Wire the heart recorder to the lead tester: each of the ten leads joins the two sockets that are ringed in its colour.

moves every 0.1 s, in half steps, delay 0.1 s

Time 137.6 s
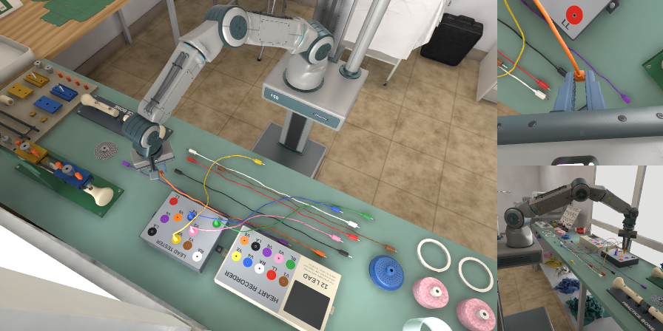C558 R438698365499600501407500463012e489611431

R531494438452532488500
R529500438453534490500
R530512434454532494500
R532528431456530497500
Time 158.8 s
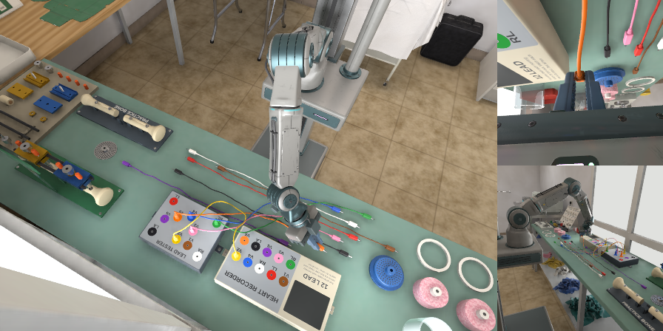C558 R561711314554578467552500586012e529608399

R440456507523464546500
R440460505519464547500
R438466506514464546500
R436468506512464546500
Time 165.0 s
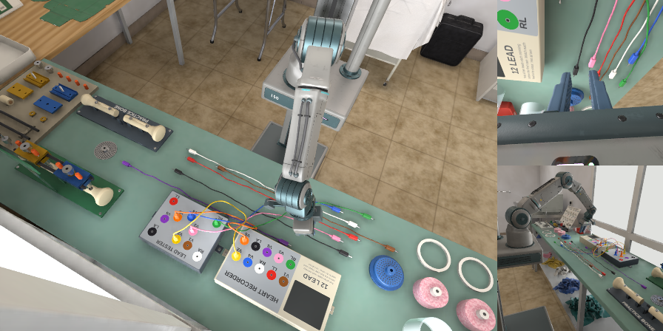C558 R559703323548587490521500598022e539601400

R560554493484528448500
R554562492483528451500
R551576491482526457500
R543580490487518470500
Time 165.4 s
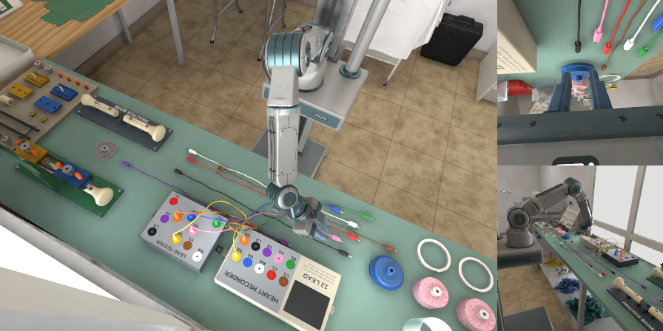C558 R571715322571564470539500592022e519617399

R529572492493510485500
R519550492497504495500
R508524498
R500506500
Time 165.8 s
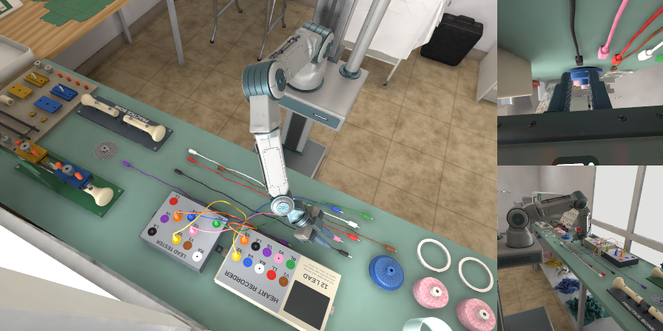C558 R577728320575555463544500590022e514630397

hold
hold
R516504490500500500503
R533508482
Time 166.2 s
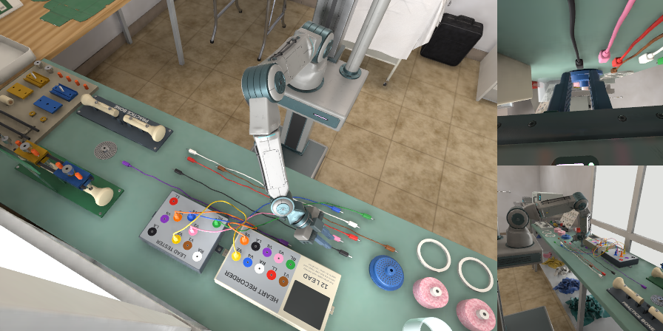C558 R577728320575555463545500589023e515630396

R542510478
R540510479
R531516483
R526526488
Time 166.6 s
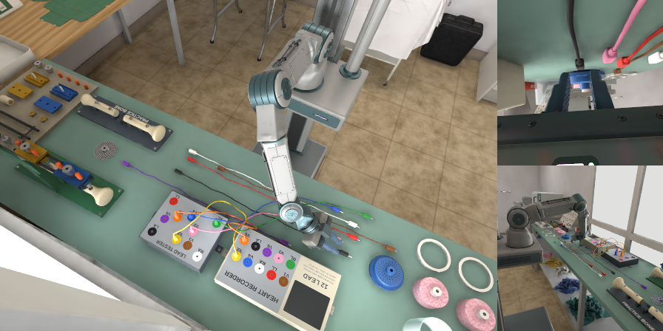C558 R584730316575555463544500590025e519633393

R519526492
R513520495
R505510497
R502504500
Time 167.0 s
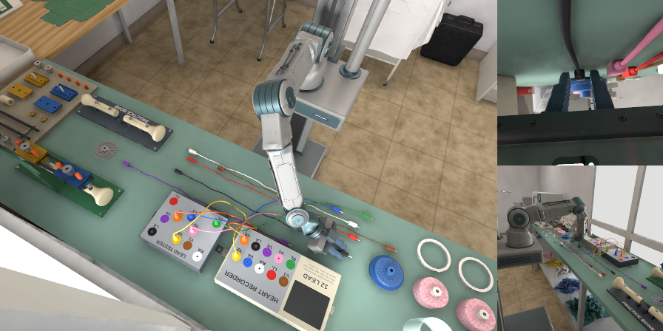C558 R589735314575554463545500590025e522638391

hold
R502504500502500500475
hold
hold
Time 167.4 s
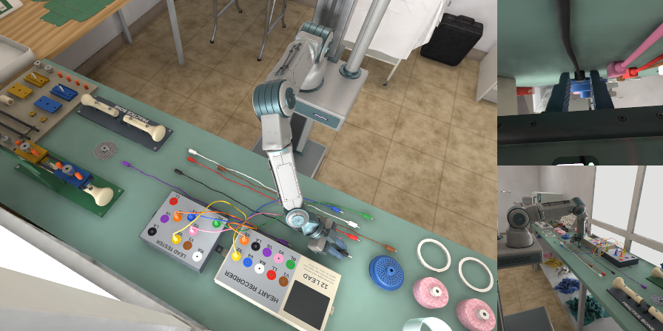C558 R589735314575554463545500589012e522638390

hold
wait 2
R500472502
R496438501503498503500
R480408500506490517500
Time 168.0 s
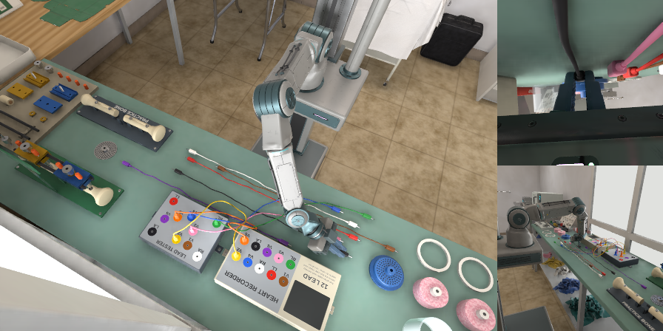C558 R589734314575554463545499589012e522637391

R464402502513482532500
R451412503518478543500
R441426503519476549500
R431440501518474551500
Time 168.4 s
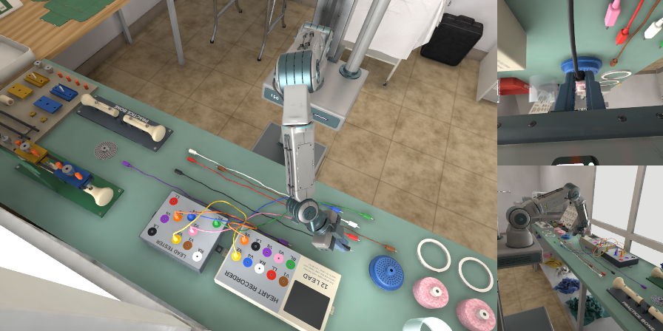C558 R583715314566571475535500594012e536614393

R424446500514474554500
R420454501512474555500
R416460502510474555500
R412466501506474556500
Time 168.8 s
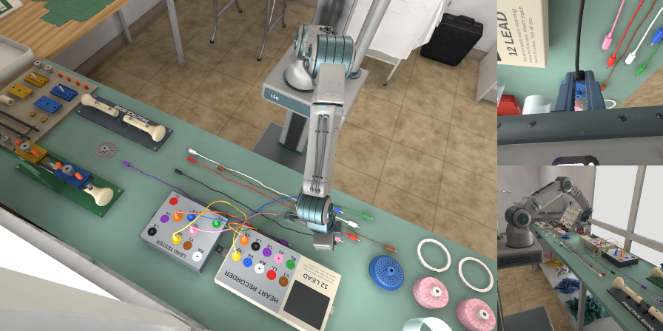C558 R565702314534594495515500599012e555605394

R412470499504474556500
R410476502502474557500
R410482502500474557500
R408488502496474556500
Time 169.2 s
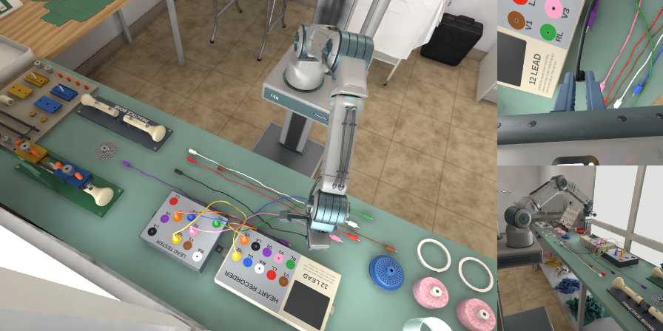C558 R550696314500600500499500600012e561603395

R406492500494474555500
R402504499491474553500
R400518500490476549500
R410548502494484536500
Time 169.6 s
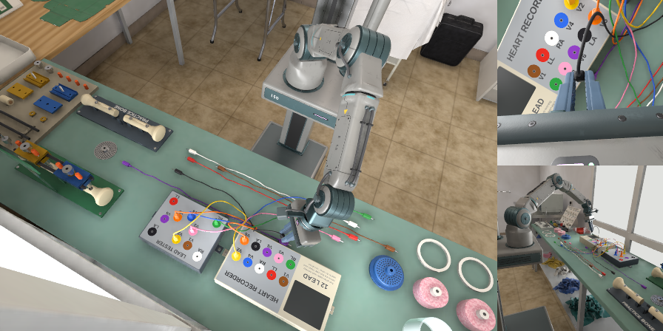C558 R530694314463593492481501598012e570602396

R429574502497490521500
R457578501
R484562502
R497532503
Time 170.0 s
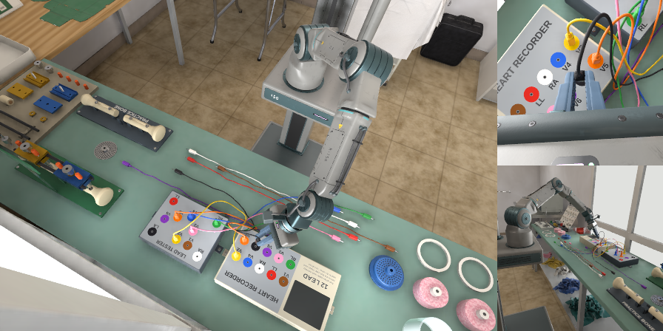C558 R515707314448584486473500596012e572610392

hold
hold
hold
R500500500
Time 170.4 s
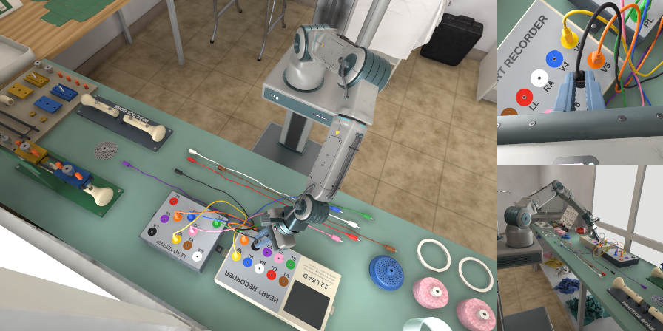C558 R515711315448584485473500596012e572612391

R500502500
R500508500
R500514498
R500516498
R500516500
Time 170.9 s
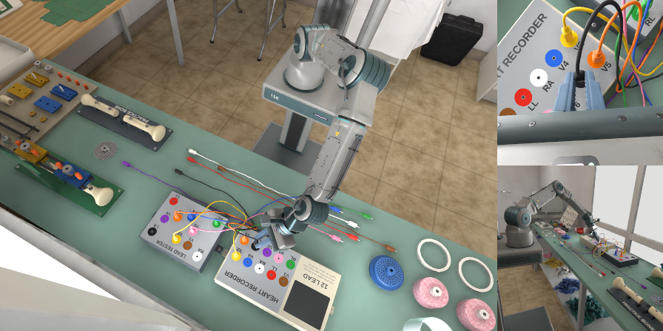C558 R515713314448584485473500596012e572614390

R500516502
R500516500
R498512500
R498508500500500500500
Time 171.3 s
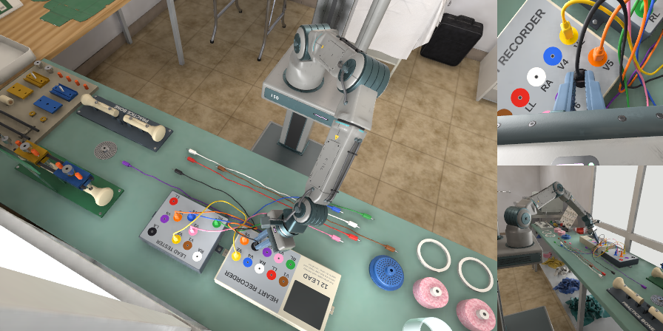C558 R515716314448584485473500596012e572616389

hold
hold
R498514500
R498522500
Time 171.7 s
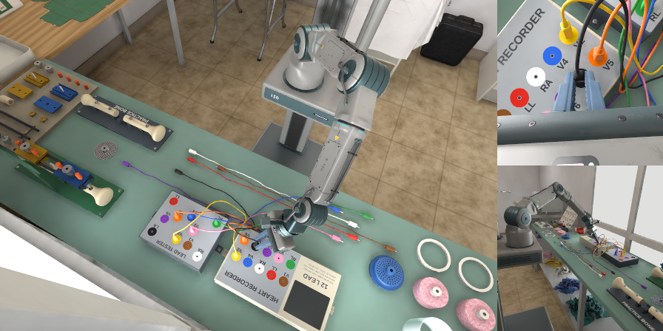C558 R515716314448584485473500596012e573616389

R498526500
R498530500
R498528500
R498522500
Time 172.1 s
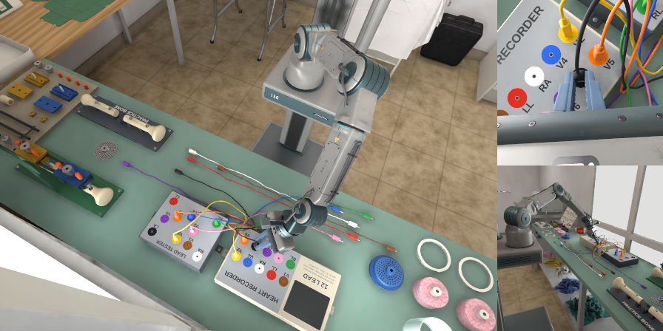C558 R515717315447583485473500596012e573617389

R498510500
R498498500
R498496500
hold
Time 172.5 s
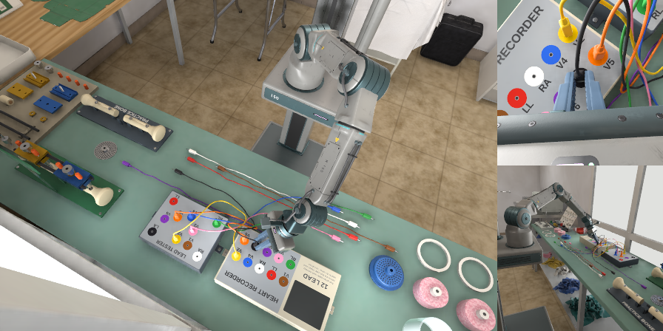C558 R515717315448584485473500596012e573616389

hold
R498496500500500502510
hold
R500498500500500500500
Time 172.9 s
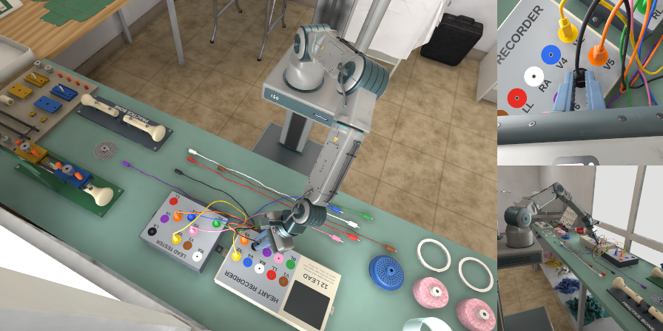C558 R515717315448584485473500596022e573616389

hold
R507486503
R518458506
R521428520502494498500
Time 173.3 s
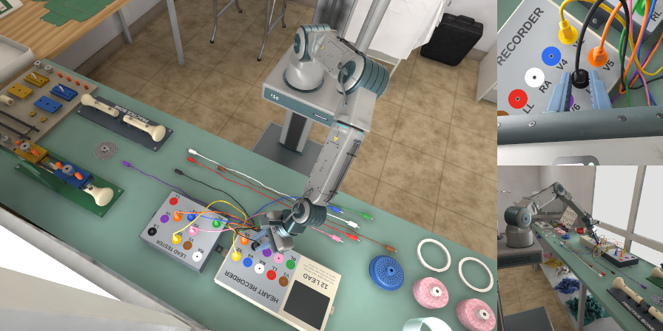C558 R515716315448584485473500596022e573615389

R511408539502486491500
R492414555506474482500
R475440561511462475500
R464470557516454472500
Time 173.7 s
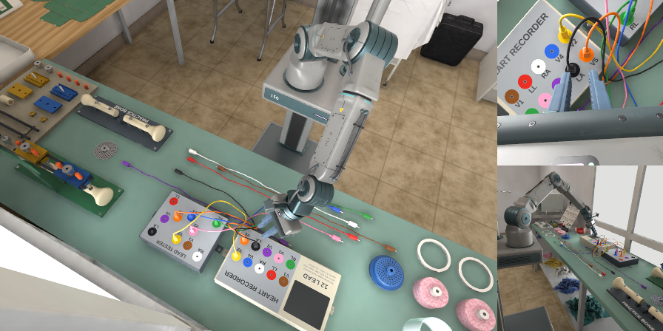C558 R518699322455587482463500593022e570597399

R458486552518452471500
R459492548521450473500
R459494546521450475500
R457500546523450476500
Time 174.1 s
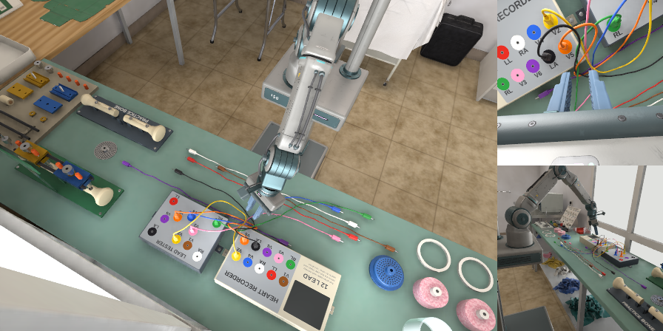C558 R509695333479596482434499575022e545586410

R455504547526450478500
R455508545529450481500
R457508544529450485500
R457510544530450487500
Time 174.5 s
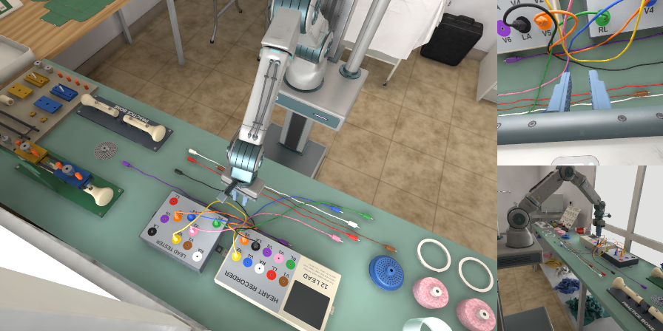C558 R500695343498600496411500546022e527589414

R455512545533450491500
R454514543534450495500
R456516541532450497500
R454516543533452499500
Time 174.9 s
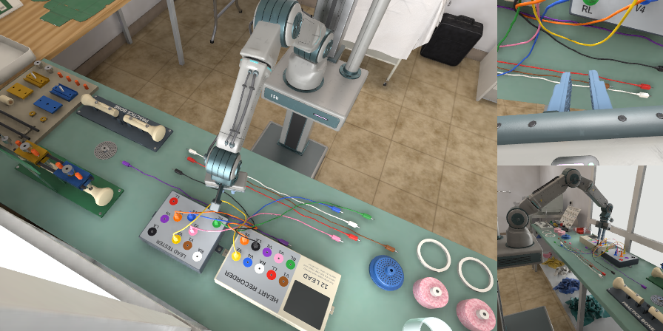C558 R490698353501597523400500506022e518599411

R454518543533452503500
R456520541532450507500
R455522539531450510500
R453522539529450512500
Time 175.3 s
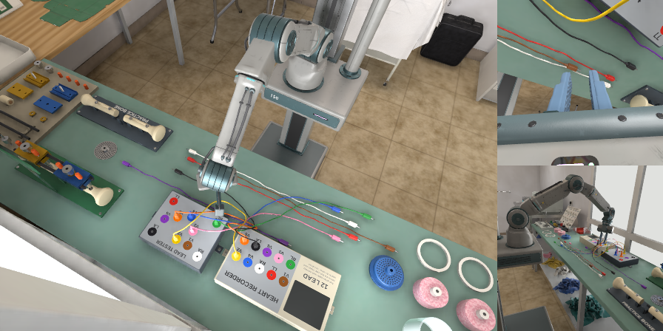C558 R480702362486589543405500470022e518605406

R453524539530450514500
R457526538529450518500
R457528536525452521500
R456530534523452521500e519506485
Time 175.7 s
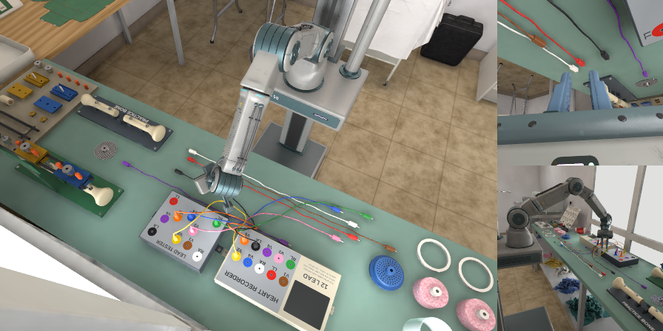C558 R471707369464578551419500442022e521607403

R454536535522450524500
R453548537518454525500
R453562537515460521500
R456570532510470516500
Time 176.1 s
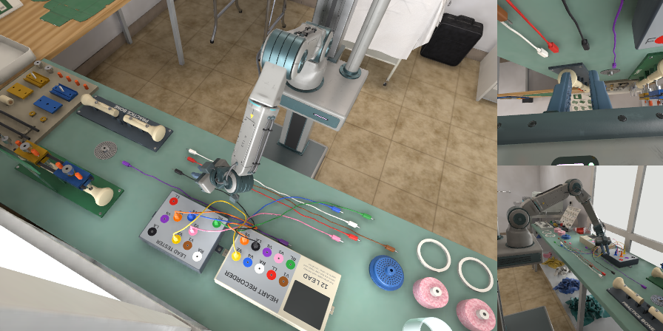C558 R461716378432560543446500416022e526612398

R468568521
R482548510501496504500
R493522504
hold
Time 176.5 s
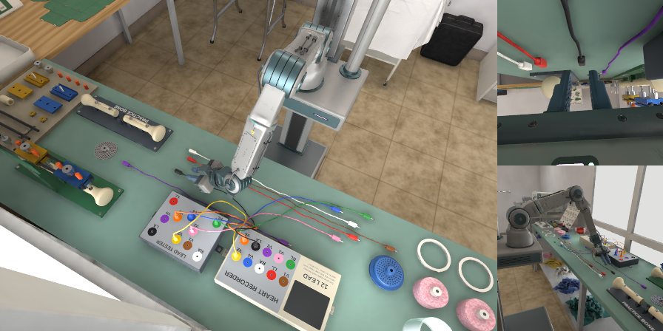C558 R455728382425554538455500411022e525620394

hold
hold
R483504508500500498503
R467506516500498498500
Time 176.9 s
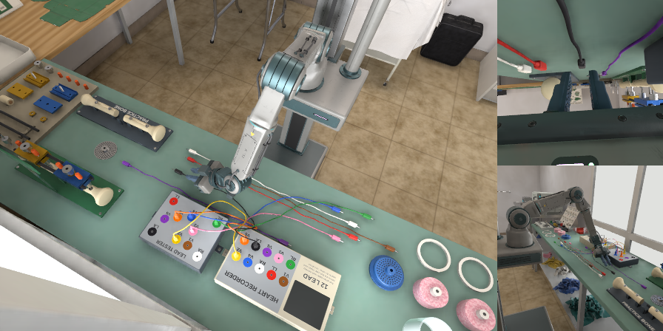C558 R455728382425554538455500411022e526620394

R457508520
R461508517
R468518513
R474526512
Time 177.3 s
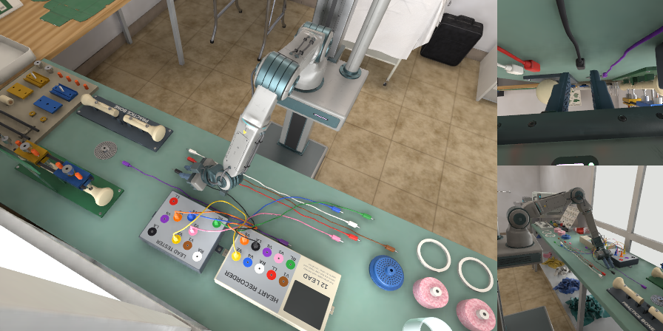C558 R446730386425555537456500410025e520623395

R482526510
R485518507
R493510504
hold
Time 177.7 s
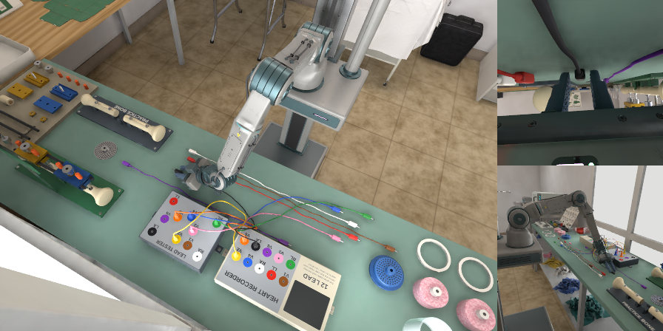C558 R443735387425555537456500410025e519626395

hold
R500502500500498500475
hold
hold
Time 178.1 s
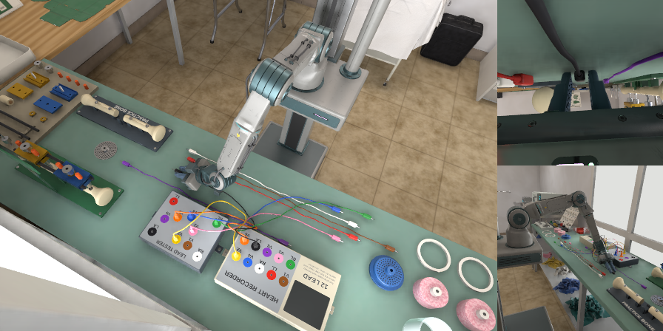C558 R442735387424554536457500410012e519627395

hold
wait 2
R500472500500502498500
R500438498497504495500e492444526
R497414486490514484500
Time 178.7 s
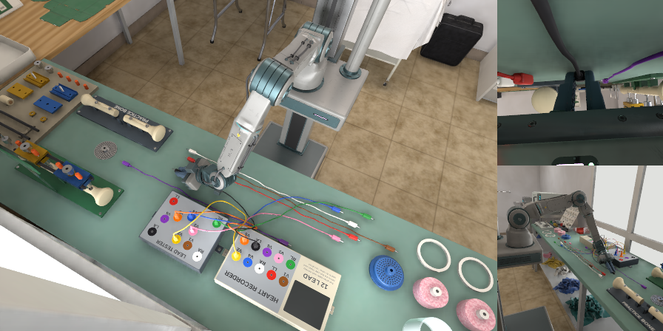C558 R442731387425555537456500410012e518621397

R497410476486526472500
R493420467478534464500
R494436462473538461500
R492448455469538464500
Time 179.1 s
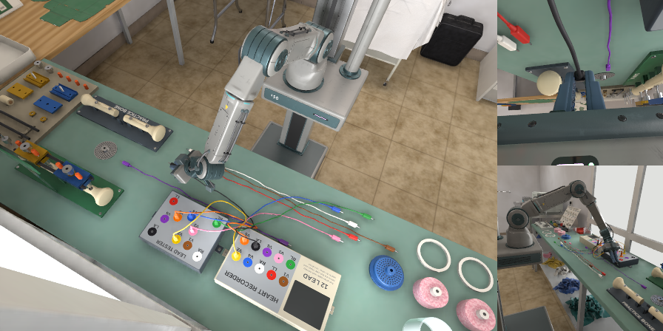C558 R441714382445573541440499420012e509609410

R491454449467538464500
R490460445464538467500
R490464445462538469500
R489468441461538474500
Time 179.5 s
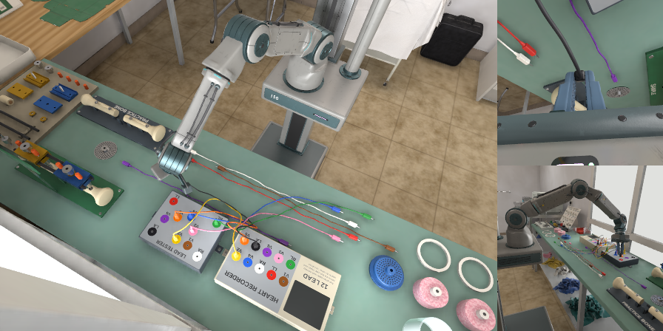C558 R440705373473590533422500437012e501611416

R490472437460538476500
R488476435458538479500
R488480435457538483500
R487484433454538486500
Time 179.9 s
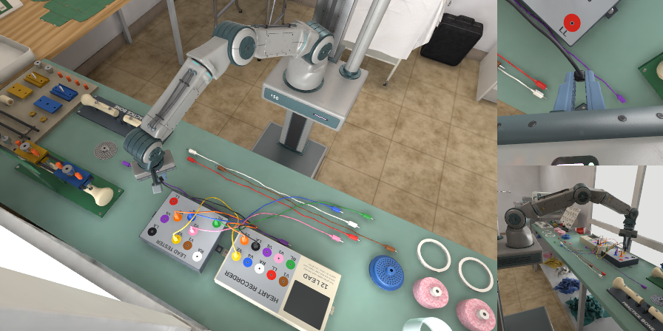C558 R437698358498600506407500464012e492619420

R489488431452538488500
R487494433453538492500
R487500431454538496500
R485510425452536498500
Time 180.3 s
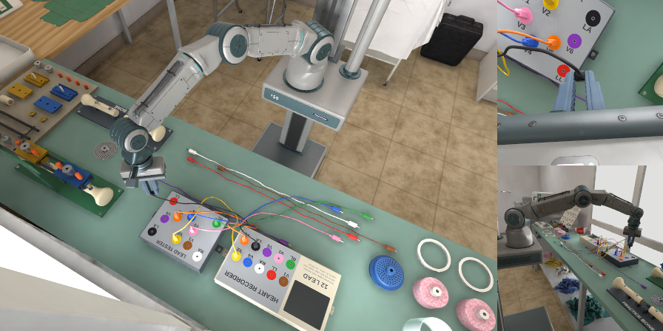C558 R434696344503596472400500491012e488619425

R485526423455534502500
R487556431468526503500
R492578444480516502500
R497578466
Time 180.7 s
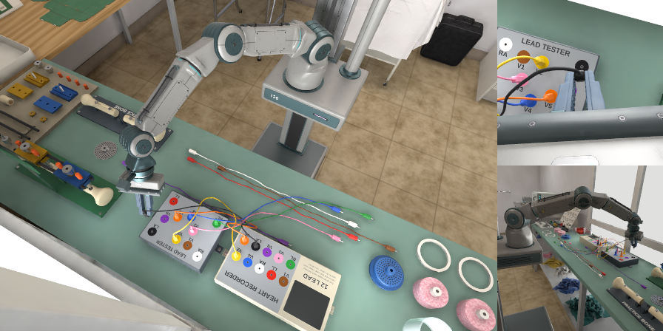C558 R431701330495586449401500511012e486623426

R499562488
R502532498
R502514500
hold
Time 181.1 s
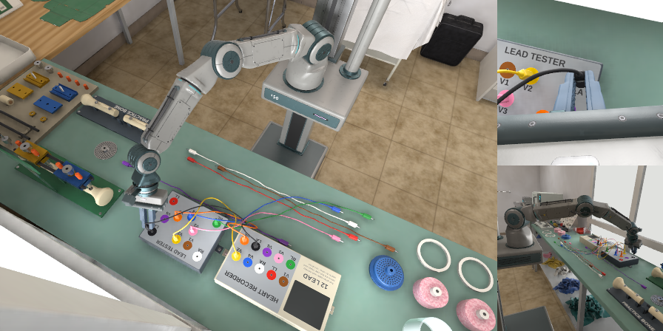C558 R431714326493584446401500514012e485633422

hold
R500506502
R500512502
R500516502
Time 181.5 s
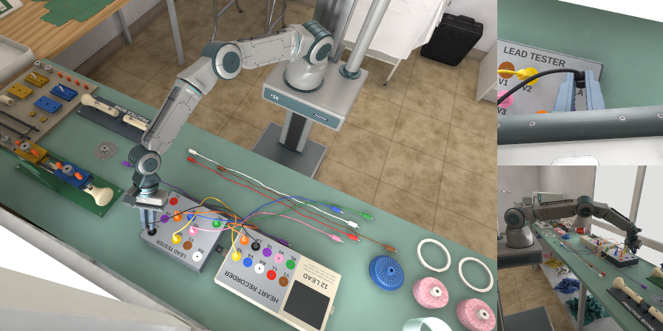C558 R431715326493584446401500514012e485634422

R500516502
R500516502
R500514500
R500512500
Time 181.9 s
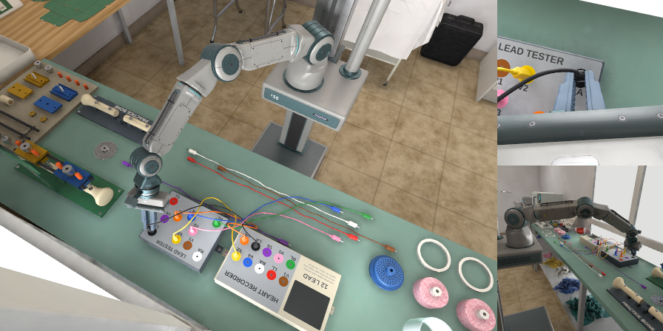C558 R431717326493584446401500514012e485635422

hold
hold
hold
R500516500
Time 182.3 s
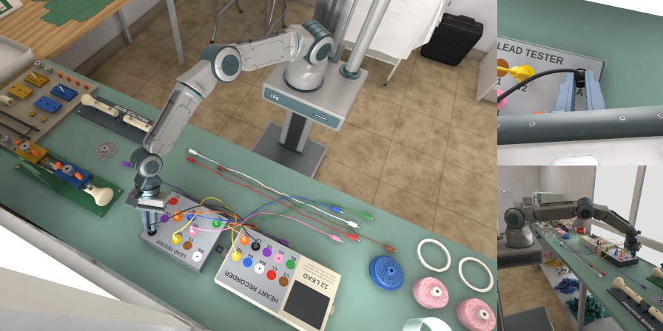C558 R431718326493584446401500514012e485636422

R500524500
R500530500
R500534500
R502534500
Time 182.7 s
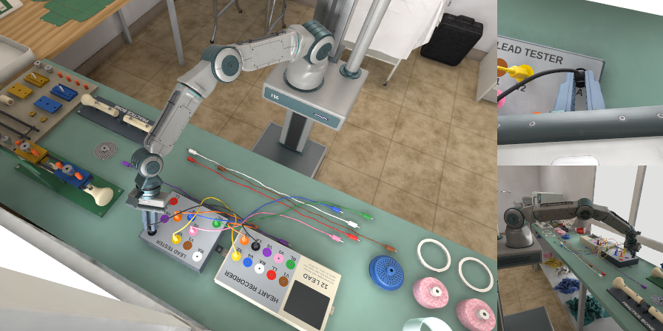C558 R431719326492583445401500514012e484637423

R502530500
R500512500
R500500500
R500498500
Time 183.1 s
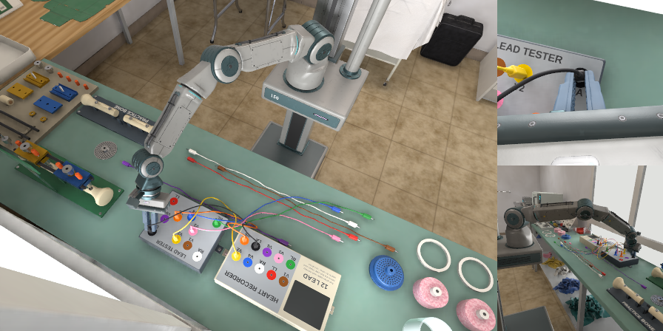C558 R431720326493583445401500514012e484637423

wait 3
R500496500
R500494500
hold
hold
R500498500
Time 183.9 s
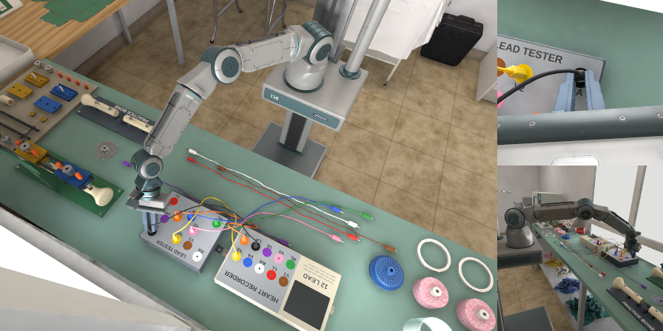C558 R431720326493584446401500514012e485636422

hold
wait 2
R500498502500500500510
hold
hold
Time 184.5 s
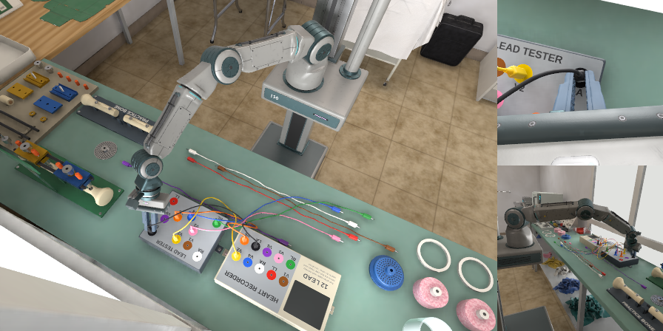C558 R431720326493584446401500514022e485636422

R500504500
R501492504
R503462516
R502430534502498500500
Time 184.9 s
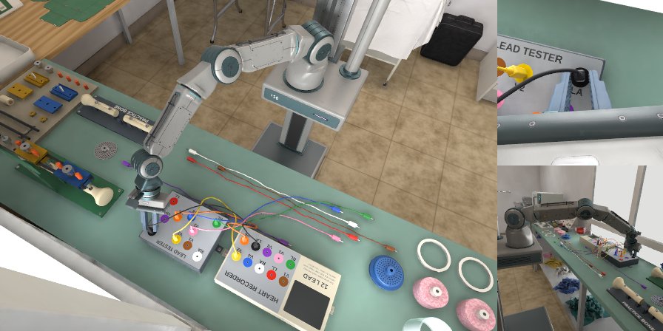C558 R431718327493584446401500514022e485633423

R500412555512490499500
R497416568524480499500
R497436570536470498500
R498458572543464499500
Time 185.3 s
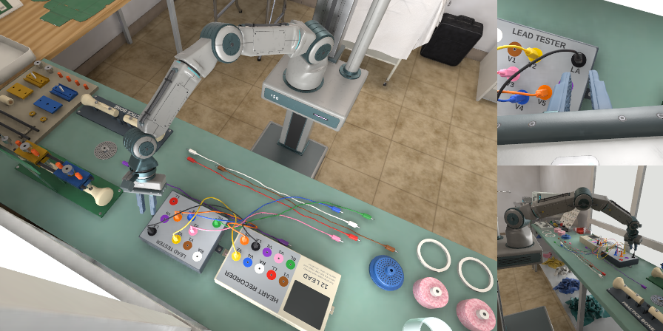C558 R431703337496588453400499507022e485622428

R498474574546462502500
R495484577546462506500
R488492574547462510500
R481502570548462512500
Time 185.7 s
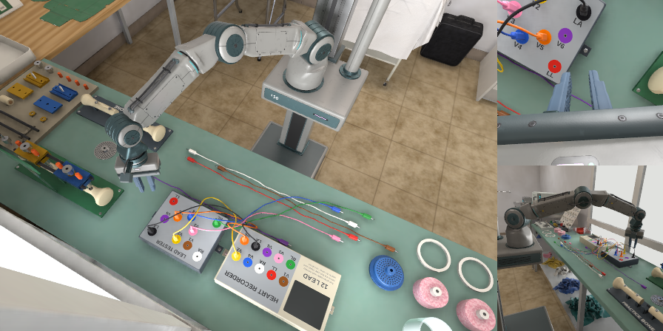C558 R430696352503598482402499481022e487621425

R476510567546462514500
R473514563543462519500
R470518560542462523500
R465522555541462526500
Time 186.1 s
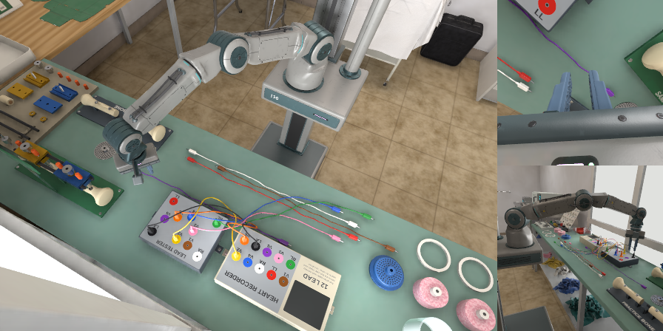C558 R424698368490598517412499452022e491624419

R461528546539462526500
R458532540537462529500
R459538538534462533500
R461542537531460536500
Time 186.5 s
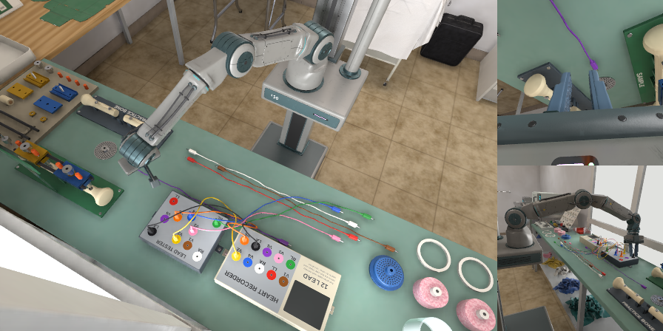C558 R416704377463585537429500430022e495623415

R466544538529462537500
R469552538525464538500
R471568533520466534500
R472576529514472528500e518552463
